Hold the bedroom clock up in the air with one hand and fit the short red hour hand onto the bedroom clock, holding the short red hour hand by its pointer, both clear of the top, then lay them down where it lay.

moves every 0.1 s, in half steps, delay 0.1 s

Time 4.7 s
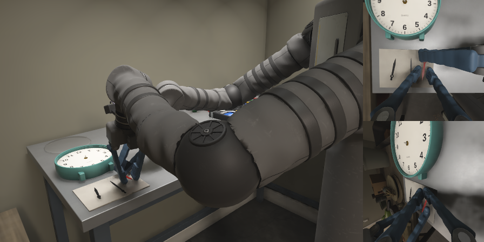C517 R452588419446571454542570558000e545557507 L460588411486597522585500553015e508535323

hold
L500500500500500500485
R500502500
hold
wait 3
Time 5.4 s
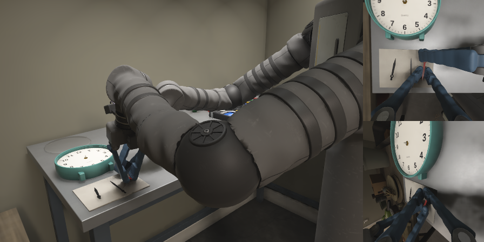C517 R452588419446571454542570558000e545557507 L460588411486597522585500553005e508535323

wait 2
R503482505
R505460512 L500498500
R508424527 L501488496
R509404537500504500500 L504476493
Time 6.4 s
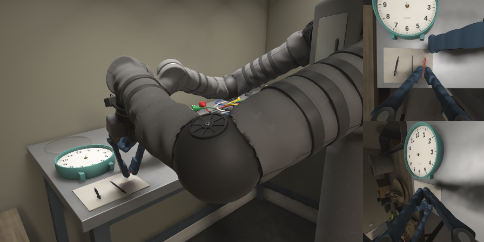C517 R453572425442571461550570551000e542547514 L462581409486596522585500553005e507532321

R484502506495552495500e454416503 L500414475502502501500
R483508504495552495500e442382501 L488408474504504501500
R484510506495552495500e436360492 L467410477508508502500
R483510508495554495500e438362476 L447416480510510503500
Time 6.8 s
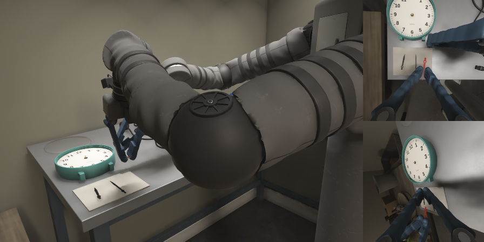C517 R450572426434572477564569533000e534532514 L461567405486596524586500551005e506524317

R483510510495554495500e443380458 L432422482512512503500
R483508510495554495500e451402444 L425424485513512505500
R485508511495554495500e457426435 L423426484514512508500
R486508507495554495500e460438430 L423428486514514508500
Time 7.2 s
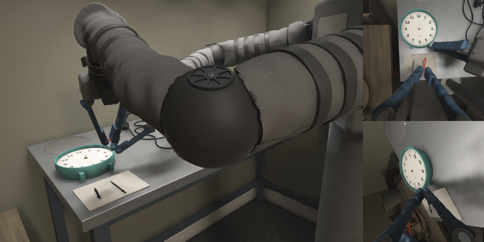C517 R448574427432573494572568511000e526515507 L450555402486594531589499545005e505519317

R486508505496554493500e464440423 L423428486514514508500
R486508505496554493500e468438417 L423432486514512508500
R486508505497550495500e472444418 L431438486513510507500
R489508503497546495500e479454422 L441446489511508505500
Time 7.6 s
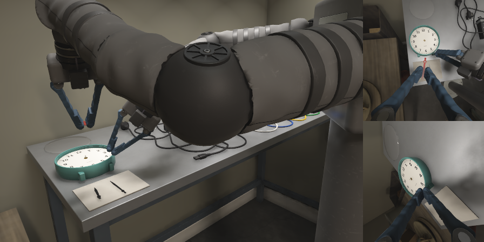C517 R445575428436576512575566488000e520506495 L438544400485591539592499539005e503513319

R491506504497538497500e484466436 L454458492507508504500
R493504502497530497500e490474450 L467470493505506503500
R498502501499518498500 L480482497
hold
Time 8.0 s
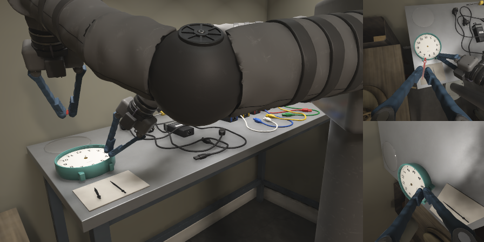C517 R444576429440577522572564473000e518501486 L432538399485589543594499535005e502510321

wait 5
R500500500500500500536
hold
hold
hold
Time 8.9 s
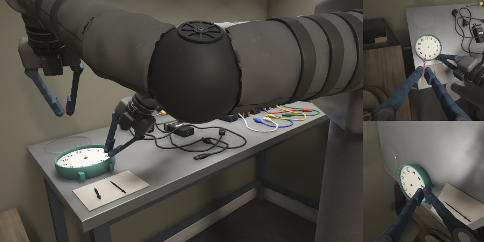C517 R444576429440577523572564473000e518501485 L431538399484589543594499535005e502510321

hold
hold
hold
hold
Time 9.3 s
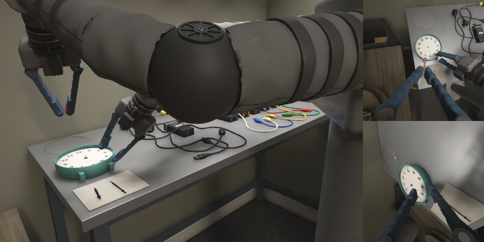C517 R444576429440577523572564473036e518501485 L431538399484589543594499535005e502510321

R498508501
R498522501e498498491
R498534501e497498487
R498536499e498496485
R500532500e497498487
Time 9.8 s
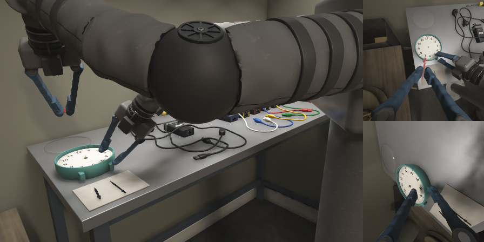C517 R444580429440577523572564473036e518501484 L431538399484589543594499535005e502510321

R499526502e499498489
R499524502e498500491
R500522500
R500522500
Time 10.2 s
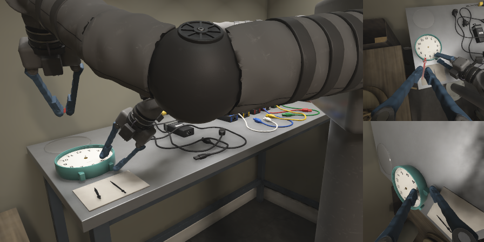C517 R444584429440577523572564473036e518501482 L431538399484589543594499535005e502510321

R500522500
R500518500
hold
hold
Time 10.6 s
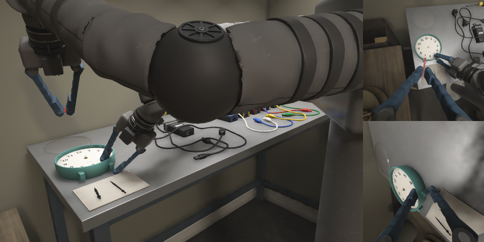C517 R444586429440577523572564473035e518502482 L431538399484589543594499535005e502510321

hold
R500512500500500500493
hold
hold
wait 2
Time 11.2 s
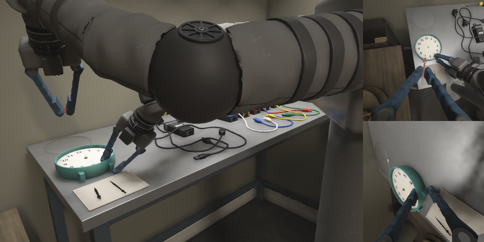C517 R444586429440577523572564473031e518502482 L431538399484589543594499535005e502510321

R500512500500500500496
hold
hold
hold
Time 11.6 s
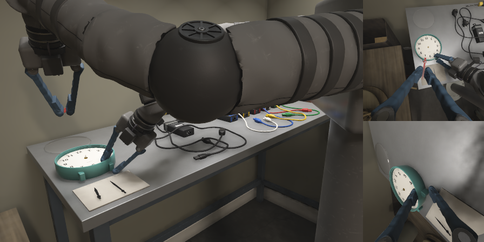C517 R444586429440576523571565473031e518502481 L431538399484589543594499535005e502510321

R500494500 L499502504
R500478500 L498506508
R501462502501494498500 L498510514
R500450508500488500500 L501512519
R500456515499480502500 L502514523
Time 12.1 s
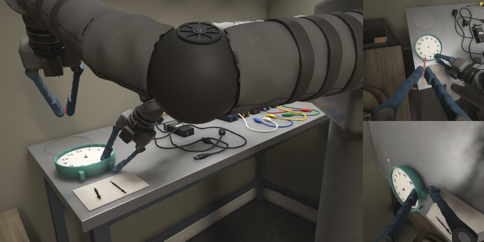C517 R444583429440577522573563474031e518499483 L431538400485589543594499535005e502510322

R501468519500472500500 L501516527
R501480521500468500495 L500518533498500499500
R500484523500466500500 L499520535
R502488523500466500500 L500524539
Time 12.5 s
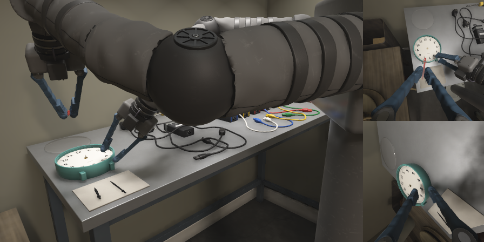C517 R444578432438577513575564484027e520496493 L431541404485589543594499535005e501511326

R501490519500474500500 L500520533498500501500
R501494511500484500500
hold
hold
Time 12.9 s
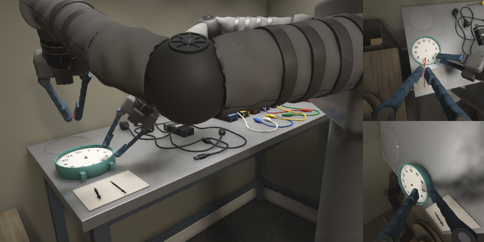C517 R444576434436577505577564495028e522495500 L431544409484589542594500535005e500512329

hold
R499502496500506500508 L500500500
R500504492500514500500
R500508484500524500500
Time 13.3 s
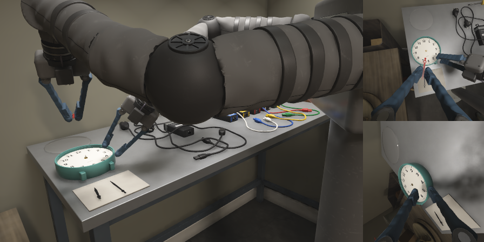C517 R444577434437577506577564493032e522495499 L431544409484589542594500535005e500512329

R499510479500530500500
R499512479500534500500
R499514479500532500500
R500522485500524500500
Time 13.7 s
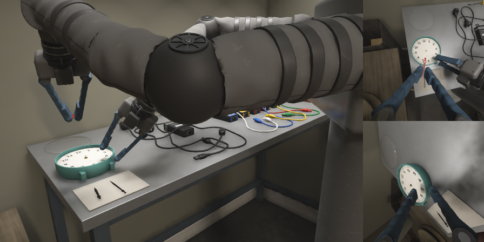C517 R444578431439577516575564480036e519496489 L431544409484589542594500535005e500512329

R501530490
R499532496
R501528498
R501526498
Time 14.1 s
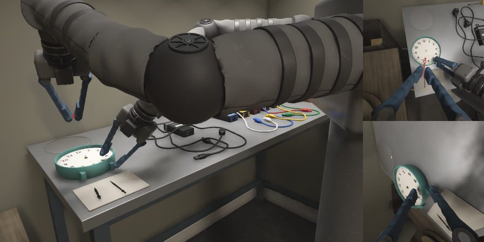C517 R444583430440577520573564476036e518499485 L431544409484589542594500535005e500512329

R500524500
R500522500
R500520500
R500514500
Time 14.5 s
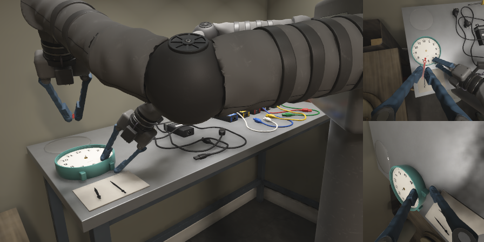C517 R444586430439577520573564476036e518501484 L431544409484589542594500535005e500512329

R500512500
R500512500500502500500
hold
hold
R500512500500500500500
R500512500500500500493
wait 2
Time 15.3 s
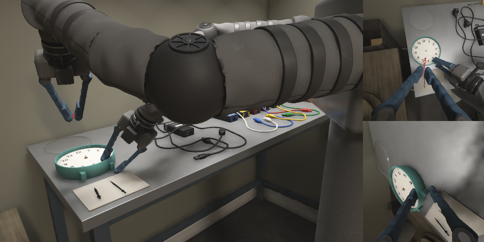C517 R444586430440577520573564475035e518502484 L431544409484589542594500535005e500512329

hold
hold
hold
R500512500500500500496
hold
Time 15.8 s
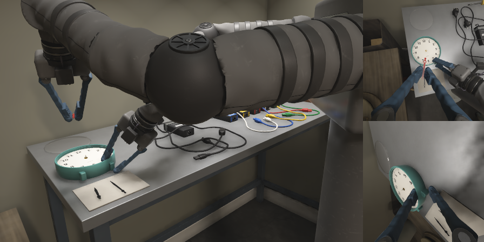C517 R444586430439576521572564475031e518502484 L431544409484589542594500535005e500512329

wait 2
R500500500
R500490500
R500480500
R500470500
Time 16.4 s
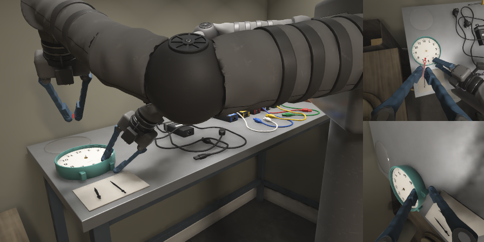C517 R444586430440577520573564475030e518501484 L431544409484589542594500535005e500512329

hold
hold
R500492500
hold
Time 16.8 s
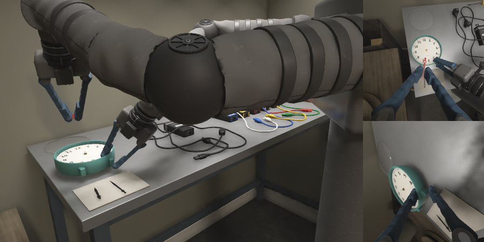C517 R444583430440577520573564475030e518499485 L431544409484589542594500535005e500512329

hold
hold
hold
R499488502501496502500 L499502504
R500478506501490502500 L500504506
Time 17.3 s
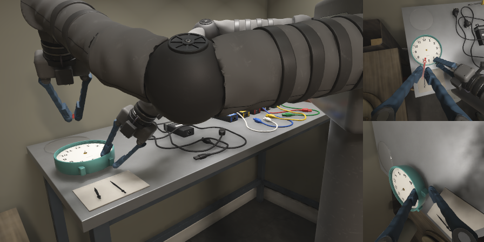C517 R444582430440577520573564475030e518499485 L431544409484589542594500535005e500512329

R501474513501482502500 L501506511
R501476519499474502500 L500508515
R501480521499470502500 L501510519
R500482523500468500500 L501514521498500499500
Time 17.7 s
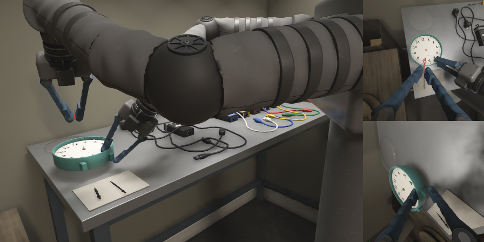C517 R444578432437577513575564484030e520496492 L431545411484589542594500535005e500513330

R501484521500466500500 L502516525
R501484521502466501500 L501516527
R500484523501466502500 L500518531
R502484523501468502500 L500518531
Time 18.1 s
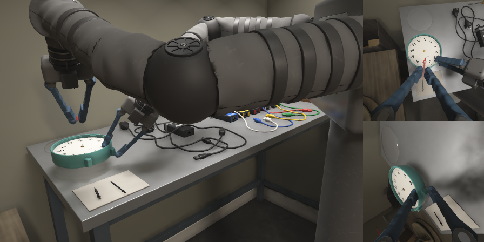C517 R444576435436577501577564499030e523495502 L431548415485590541594500535005e499513333

R502484523499468502500 L499520535498502499500
R502484523499468502500 L501522537
R502484523499468502500 L501522537
R502482523499468502500 L501522535
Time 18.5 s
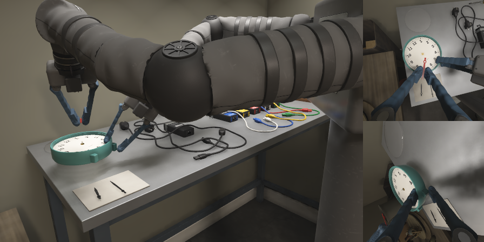C517 R444574439437577490576564513030e527494512 L431551421485590541594500534005e498514338

R502482523499468502500 L500520533
R502484523499466502500 L500518531
R502484523499466502500 L501516527
R502484523499466502500 L500514523498500501500
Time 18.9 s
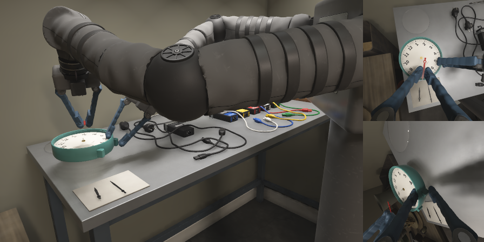C517 R445572443440577478572564527030e532493519 L431554426485590540594500534005e498515342

R502484523500468500500 L501514519
R502484523500468500500 L500516515
R502484523499468502500 L500516508500500500500
R502484523499468502500 L499516504
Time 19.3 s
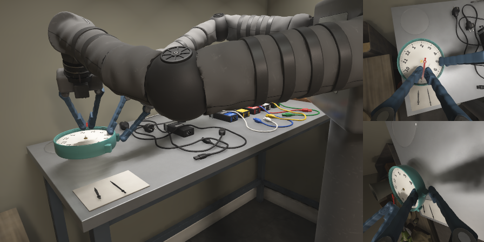C517 R445570446445577468566563540030e535491524 L431557429485591540594501534005e498516345

R501486521499472502500 L499514502
R500486516499478502500 L500510500
L500508500
hold
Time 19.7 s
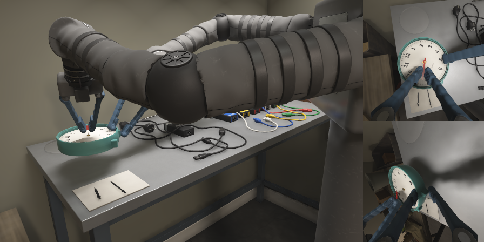C517 R445568449450577461560564548030e537492527 L431558429485590540594501534005e498517345

hold
R499498502
R499498502498500501500
hold
hold
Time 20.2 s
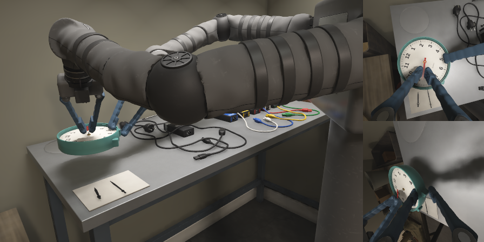C517 R445567449450577460560564549030e538492528 L431559429485590540594501534005e498517345

hold
L502502501502500501500
L502504501506500502500
L502506501508500502500
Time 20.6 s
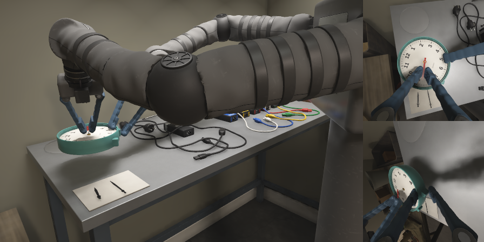C517 R445568449450577460560564548030e538492528 L431559429485590541594501534005e498518344

L502508501508500502500
L501510502
L499514502
L499512502
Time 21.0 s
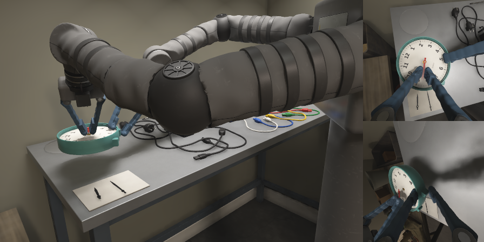C517 R445568449450577460560564548030e538492528 L431560429484589543594500534005e499521343

hold
hold
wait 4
L500502500
L500506500499500502500
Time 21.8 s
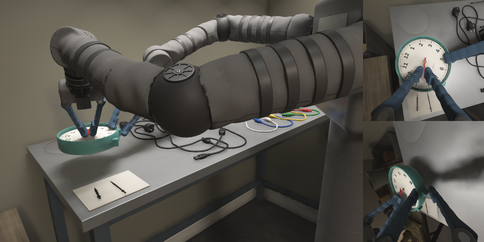C517 R445568449450577460560564548030e538492528 L431561429484589544594500534005e499521343

L500508500
L500508500
L500506500
hold
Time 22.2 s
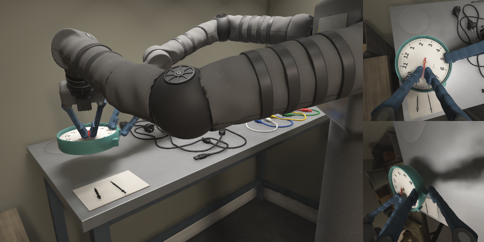C517 R445568449450577460560564548030e538492528 L431563429483589543594501534005e499522342

hold
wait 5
L500500500498500499500
hold
L500500500496500499500
